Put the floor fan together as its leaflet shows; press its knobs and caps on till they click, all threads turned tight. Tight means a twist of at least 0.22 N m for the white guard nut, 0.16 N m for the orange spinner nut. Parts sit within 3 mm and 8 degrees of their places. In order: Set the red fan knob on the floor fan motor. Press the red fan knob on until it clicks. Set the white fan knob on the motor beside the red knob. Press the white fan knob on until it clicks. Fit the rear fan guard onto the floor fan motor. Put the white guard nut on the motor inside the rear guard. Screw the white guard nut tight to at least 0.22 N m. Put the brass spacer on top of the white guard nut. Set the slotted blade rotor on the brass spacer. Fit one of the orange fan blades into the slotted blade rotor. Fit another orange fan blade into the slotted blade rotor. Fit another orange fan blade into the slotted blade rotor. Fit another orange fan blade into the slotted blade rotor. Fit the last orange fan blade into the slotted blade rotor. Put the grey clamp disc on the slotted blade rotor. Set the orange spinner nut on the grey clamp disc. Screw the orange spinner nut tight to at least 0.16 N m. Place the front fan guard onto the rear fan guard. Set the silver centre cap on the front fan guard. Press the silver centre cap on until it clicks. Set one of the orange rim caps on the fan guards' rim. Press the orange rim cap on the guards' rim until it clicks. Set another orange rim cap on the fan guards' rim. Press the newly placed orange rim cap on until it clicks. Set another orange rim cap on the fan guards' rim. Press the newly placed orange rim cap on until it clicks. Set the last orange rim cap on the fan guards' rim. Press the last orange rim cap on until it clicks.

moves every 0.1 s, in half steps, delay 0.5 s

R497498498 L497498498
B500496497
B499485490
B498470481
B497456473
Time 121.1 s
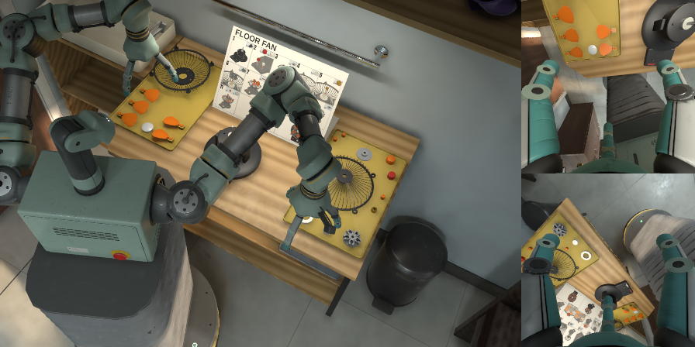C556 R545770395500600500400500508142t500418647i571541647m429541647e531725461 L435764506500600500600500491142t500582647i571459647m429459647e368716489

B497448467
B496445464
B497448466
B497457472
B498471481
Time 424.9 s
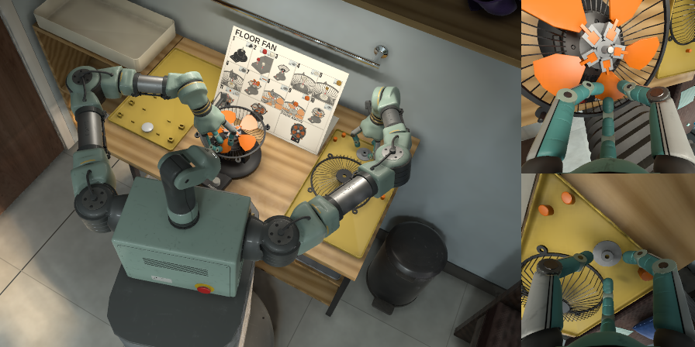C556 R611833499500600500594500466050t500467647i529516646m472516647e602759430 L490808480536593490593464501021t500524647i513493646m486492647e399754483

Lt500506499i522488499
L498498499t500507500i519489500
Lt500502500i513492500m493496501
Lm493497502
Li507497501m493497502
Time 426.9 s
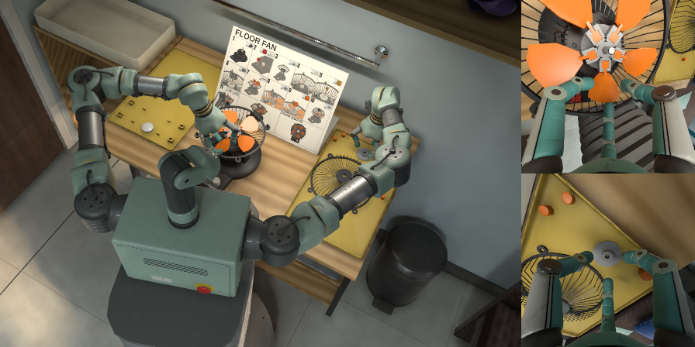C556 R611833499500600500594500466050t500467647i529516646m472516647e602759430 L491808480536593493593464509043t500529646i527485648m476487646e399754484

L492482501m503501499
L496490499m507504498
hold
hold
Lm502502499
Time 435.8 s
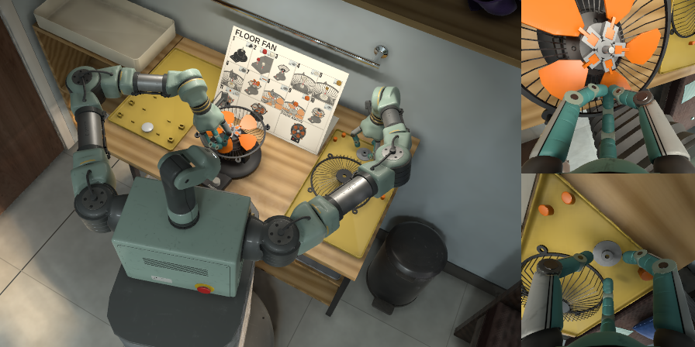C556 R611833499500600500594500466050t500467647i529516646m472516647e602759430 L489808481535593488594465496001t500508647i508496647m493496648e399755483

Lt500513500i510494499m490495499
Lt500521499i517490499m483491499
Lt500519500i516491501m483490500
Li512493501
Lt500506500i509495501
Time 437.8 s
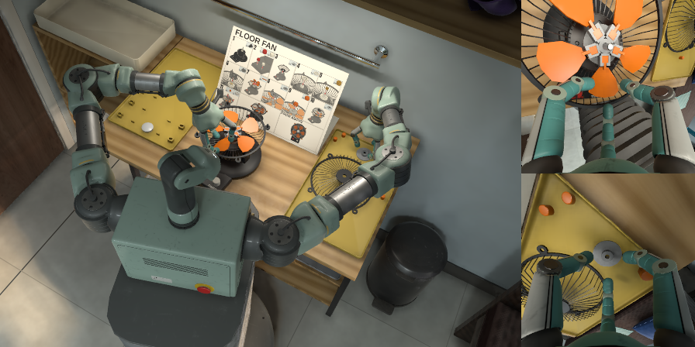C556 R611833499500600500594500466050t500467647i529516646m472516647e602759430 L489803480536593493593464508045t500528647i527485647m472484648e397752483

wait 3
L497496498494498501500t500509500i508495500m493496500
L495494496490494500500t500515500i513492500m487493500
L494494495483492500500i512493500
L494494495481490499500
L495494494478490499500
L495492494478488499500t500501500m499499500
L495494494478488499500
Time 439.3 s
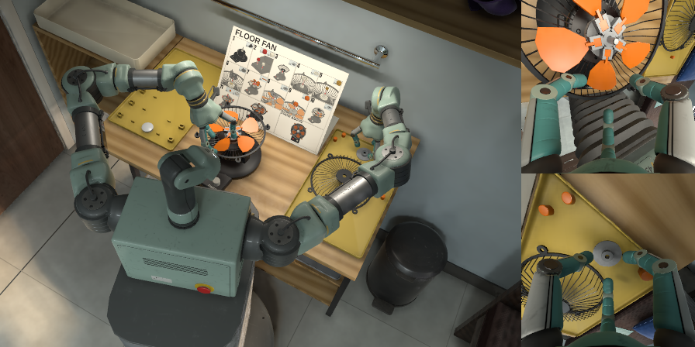C556 R611833499500600500594500466050t500467647i529516646m472516647e602759430 L488801479538591481592467522071t500543647i538478646m462478647e396754483

L500522497
L500524497
L497520498
L497516498
L500510497
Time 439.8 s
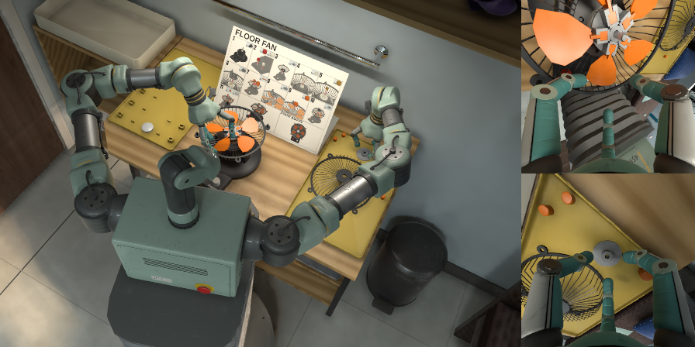C556 R611833499500600500594500466050t500467647i529516646m472516647e602759430 L487802478540587472590469532071t500544647i538478646m462478647e395757483

L501506496
L504502495
L502498494
L505498494500498500500
L505496494500496500500
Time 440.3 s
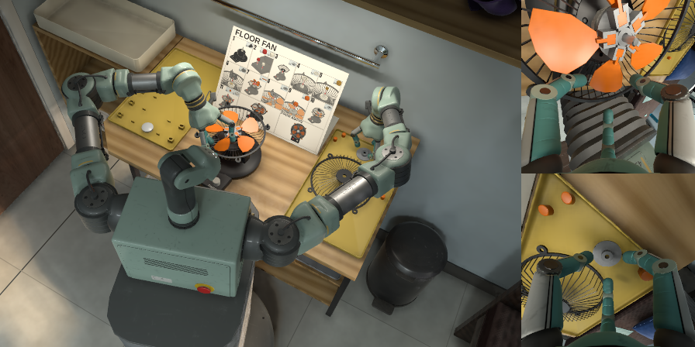C556 R611833499500600500594500466050t500467647i529516646m472516647e602759430 L488806478540587472590469532071t500544647i538478646m462478647e395760483

L505498494500492500500
L504498495500492500500
L502498494500490500500
L504498495500490500500
L504498495500490500500
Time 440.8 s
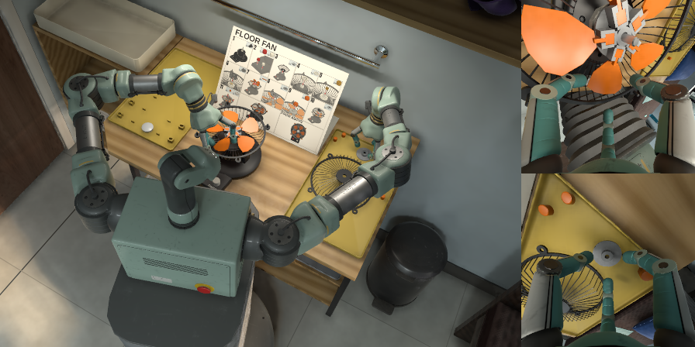C556 R611833499500600500594500466050t500467647i529516646m472516647e602759430 L489807477540587473590469532071t500544647i538478646m462478647e395761483

L504498495500490500500
L504496495500492500500
L502498494500492500500
L502498497500494500500
L501498496501494498500
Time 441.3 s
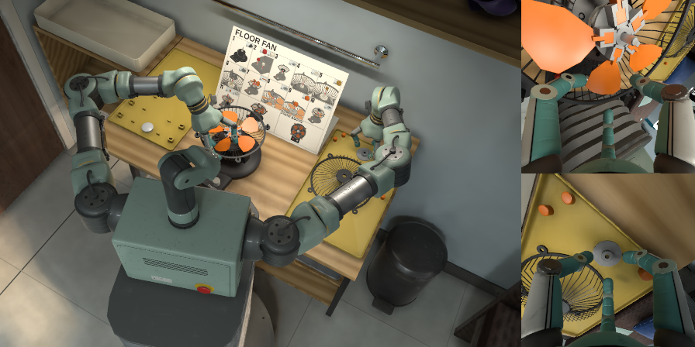C556 R611833499500600500594500466050t500467647i529516646m472516647e602759430 L490807477542588475587469538071t500544647i538478646m462478647e396761483

hold
hold
L498498499500500500500
hold
hold
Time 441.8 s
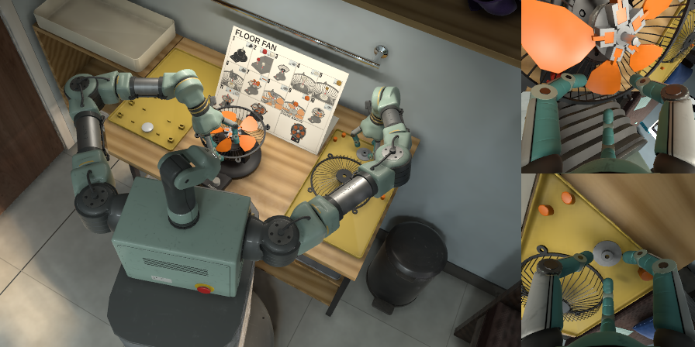C556 R611833499500600500594500466050t500467647i529516646m472516647e602759430 L491807476543588478585470544071t500544647i538478646m462478647e396761483

hold
hold
hold
hold
L498496496500498500500
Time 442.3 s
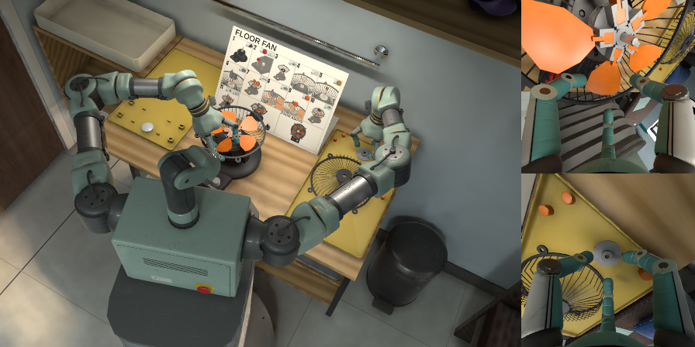C556 R611833499500600500594500466050t500467647i529516646m472516647e602759430 L491807476543587478584469544071t500544647i538478646m462478647e396762483

L500496497500496500500
L501496496500494500500
L502498497500492500500
L504498495500492500500
L504498495500492500500
L504496495500492500500
L502498497500492500500
L502498497
L500498497501496498500
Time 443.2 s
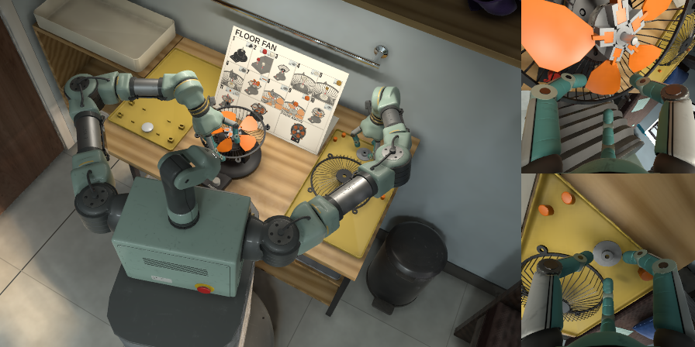C556 R611833499500600500594500466050t500467647i529516646m472516647e602759430 L492807476544587480583469547071t500544647i538478646m462478647e396762483

hold
hold
hold
hold
hold
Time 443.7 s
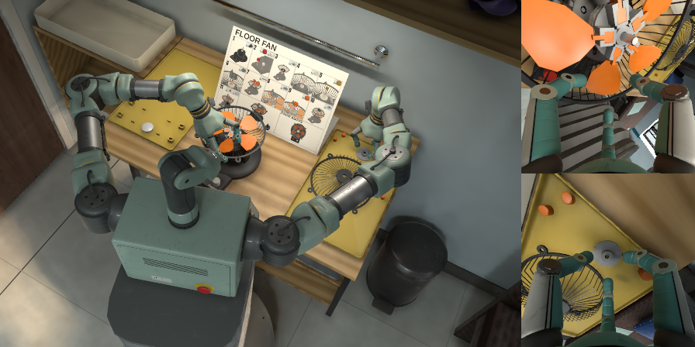C556 R611833499500600500594500466050t500467647i529516646m472516647e602759430 L493807476545588482580470552071t500544647i538478646m462478647e396762483

hold
L501498498500498500500
L502498497500496500500
L505498496500494500500
L504498495500494500500
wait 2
L496496499
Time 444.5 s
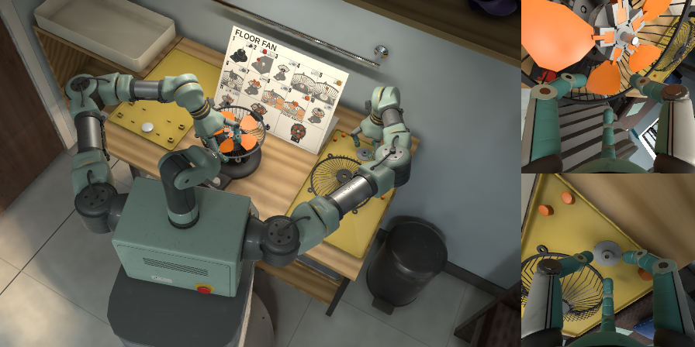C556 R611833499500600500594500466050t500467647i529516646m472516647e602759430 L493807475546587483579469553071t500544647i538478646m462478647e396762483

L492494501
L489488502
L492480501
L494470498
L497462498
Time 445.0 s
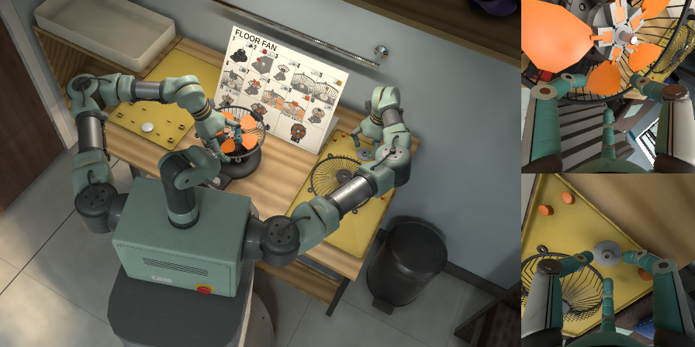C556 R611833499500600500594500466050t500467647i529516646m472516647e602759430 L494807475546587484577469555071t500544647i538478646m462478647e397762483

L497462498
L498468499
L498478499
L498484499
hold
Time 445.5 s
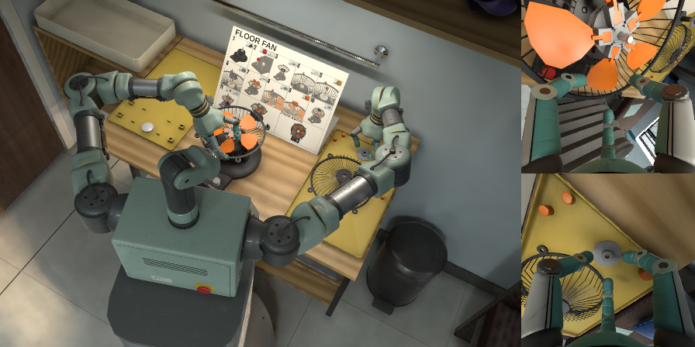C556 R611833499500600500594500466050t500467647i529516646m472516647e602759430 L493804476546587484577469555071t500544647i538478646m462478647e396760483

hold
hold
hold
hold
hold
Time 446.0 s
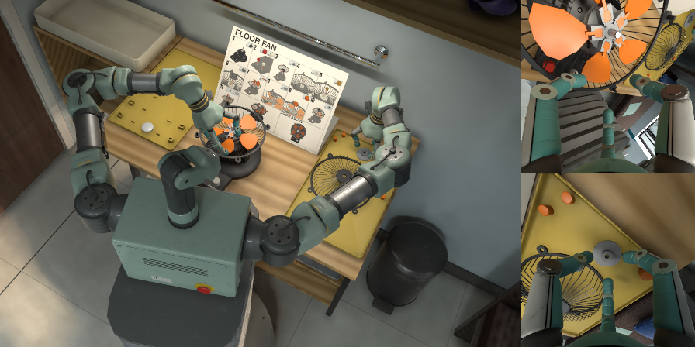C556 R611833499500600500594500466050t500467647i529516646m472516647e602759430 L493798476546587484577469555071t500544647i538478646m462478647e396757483

R494512498 L475478511502498504500t500491500i493504500m507504500
R492528497 L450460528503498510500t500498500i498501500m502501500
R492538497 L415456552504496515500t500494499i492505499m508505499
R494532498 L393474566503496520500t500494500i496502500m505503500
R496520499 L380508573504494522500t500495500i496502500
R497510498 L377536574505494524500t500496500i497502500m504502500
R497502498 L381562572507494525500t500497499i496503499m505503499
Rt500504500i497499501m504498500 L385572570507494525500t500491498i489506497m511506497
R498498496500502500500t500505500i497498501 L389578568507494525500t500498500i498501500m502501500
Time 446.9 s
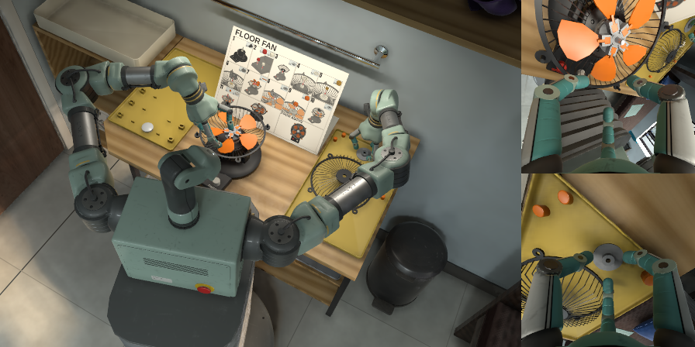C556 R611837499500600500594500466050t500467647i529516646m472516647e601762431 L486793480542590486578472556062t500539647i534481646m466480647e392752481

Rt500505500i496498500m504497500 L390582566508494523500t500494499i494503499m507504498
Rt500505500i495497500m504497500 L393584566508494523500t500504501i504498502m495497502
Rt500505500i499500500m505497500 L393586566508494523500
R498498499t500505500 L397584564508494523500
Rt500505500m501500500 L402582560509494521500
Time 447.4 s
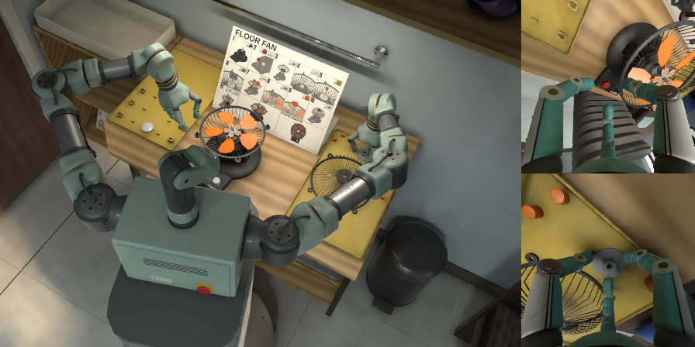C556 R610840499500600500594500466049t500468647i528516646m472516647e601764431 L460802497527596491579484559044t500531646i526485645m475486646e379750475

Rt500505500 L420572548507494517500i501499500
Rt500503499i495497499m506497498 L443558535505496514500
Rt500507497i488493496m513493495 L469534519503498510500
R500498497t500512494i482489492m519489491 L487514508
R500490497i481489492
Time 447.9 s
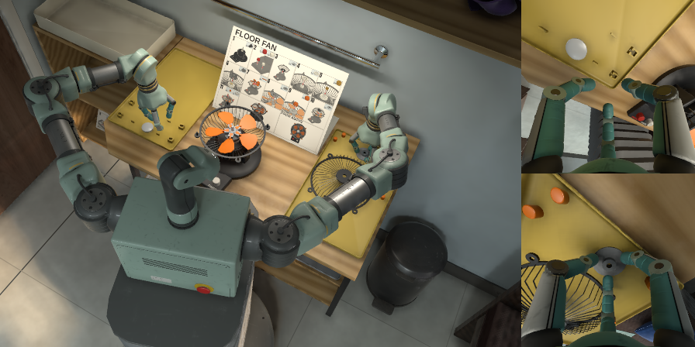C556 R610840499500600500594500465037t500476647i526515647m477513647e601763431 L436821512510599496579495562046t500531646i526485646m473485647e373755472

R500480497
R500466497t500511495i484491493m517491492
R497460498t500509496i486492494m514492494
R497468498
hold
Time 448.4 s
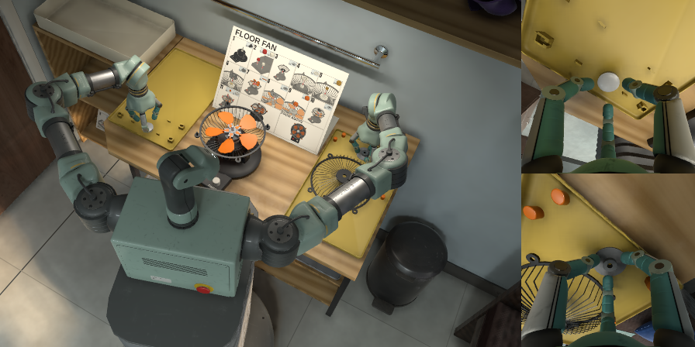C556 R610840499500600500594500465037t500478647i526515647m476513647e601763431 L423833519500600500577500564048t500532646i527484646m473484647e372759472

R500494497 L500498497
hold
hold
hold
hold
